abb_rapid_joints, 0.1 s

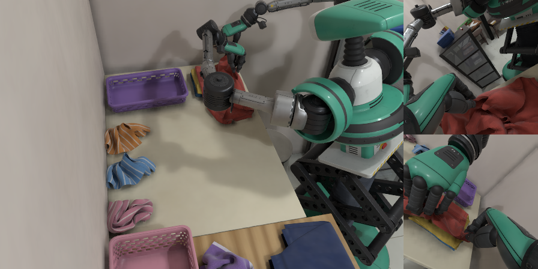R joints 132 30 -120 82 -48 32 156, 658 -22 879, 9 14 -99, 55 82 17, 0, tips 14 43 124, 22 51 126, 4 50 125, -13 47 121, -28 49 110. L joints 110 33 -87 78 131 -84 -75, 539 52 875, -3 -7 -100, 49 87 -8, 0, tips 11 -39 125, 17 -50 125, 4 -52 128, -13 -47 122, -28 -49 110. Torso joints 118. Base. Camera -289 1068 1772, 51 -51 -69, -70 -71 0
T_ROB_R: MoveAbsJ [132.4,30.2,-120.3,82.1,-47.9,32.5,156.0], vmax, fine, tool0;
T_ROB_R: g_MoveTo 0.0;
T_ROB_R: Set_thumb [14.2,43.3,124.1];
T_ROB_R: Set_index [21.8,50.9,125.8];
T_ROB_R: Set_middle [4.4,49.6,125.5];
T_ROB_R: Set_ring [-12.9,46.9,121.4];
T_ROB_R: Set_little [-27.8,48.8,109.6];
T_ROB_L: MoveAbsJ [110.5,33.3,-87.0,77.7,131.3,-83.6,-75.4], vmax, fine, tool0;
T_ROB_L: g_MoveTo 0.0;
T_ROB_L: Set_thumb [10.9,-39.1,125.3];
T_ROB_L: Set_index [17.3,-50.5,125.4];
T_ROB_L: Set_middle [3.5,-51.8,127.8];
T_ROB_L: Set_ring [-12.6,-46.7,122.1];
T_ROB_L: Set_little [-28.1,-49.4,109.7];
Set_torso [118.0];
Set_base [0.0,0.0,0.0];

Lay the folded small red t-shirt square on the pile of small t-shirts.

T_ROB_R: MoveAbsJ [130.8,35.6,-120.2,87.6,-48.9,26.8,153.7], vmax, fine, tool0;
T_ROB_R: g_MoveTo 0.3;
T_ROB_R: Set_thumb [17.7,65.5,114.1];
T_ROB_R: Set_index [19.6,36.5,120.0];
T_ROB_R: Set_middle [4.8,42.6,121.8];
T_ROB_R: Set_ring [-12.9,47.3,121.7];
T_ROB_R: Set_little [-27.7,49.2,109.6];
T_ROB_L: MoveAbsJ [110.5,32.9,-88.1,80.7,128.8,-81.2,-73.1], vmax, fine, tool0;
T_ROB_L: g_MoveTo 0.3;
T_ROB_L: Set_thumb [17.8,-67.2,113.8];
T_ROB_L: Set_index [19.2,-35.8,119.5];
T_ROB_L: Set_middle [4.6,-40.3,122.1];
T_ROB_L: Set_ring [-12.6,-46.6,122.1];
T_ROB_L: Set_little [-27.9,-49.9,109.7];
Set_base [0.1,0.0,0.0];
